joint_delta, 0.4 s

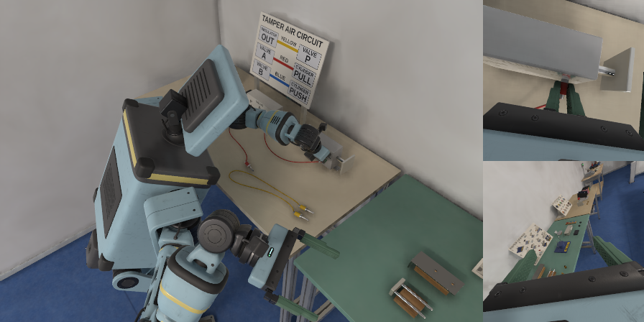R joints 117 117 -28 122 -112 87 53, 272 -630 455, 69 -67 -26, -72 -67 -19, 110. L joints 113 0 -78 63 -133 90 77, 677 -3 53, 49 15 -86, 30 -96 0, 13. Torso joints 361. Base. Camera 58 -871 1065, 22 68 -70, 94 -34 -4

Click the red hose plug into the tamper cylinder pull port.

R500500500500501500500500 L500500501502502505502487 B500500500
